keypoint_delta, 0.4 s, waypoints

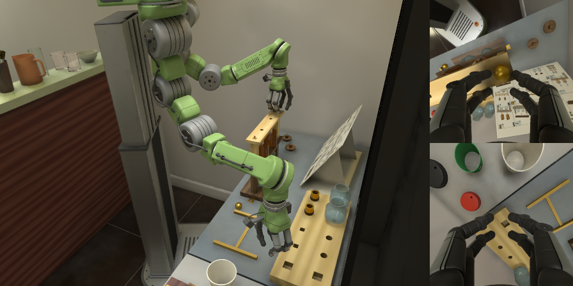R 121 725 633, 0 100 0, -44 0 90, 24, tips 19 -20 146, 18 20 147, -18 20 146, -18 -20 147. L 251 600 1284, 4 100 -5, 77 0 63, 34, tips 18 25 147, 18 -25 147, -18 -24 146, -18 24 147. Base. Camera 878, -3 51 86, 100 6 0

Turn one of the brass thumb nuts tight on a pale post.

R500500500i500500500m500500500r500500500 L503501507467499537547499488t500500500i500500500m500500500r500500500 B500501500
